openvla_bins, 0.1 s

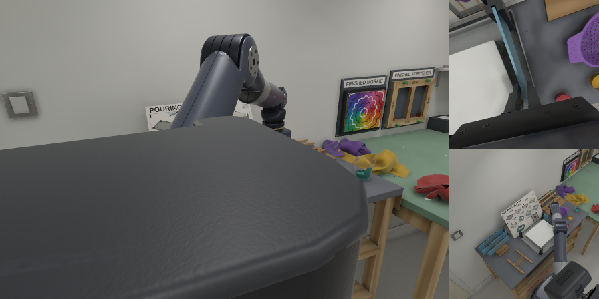R 160 54 898, 4 94 34, 94 -15 31, 15. Base. Camera 443, -4 -94 -34

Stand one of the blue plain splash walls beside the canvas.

128 128 128 128 128 128 55 128 128 128
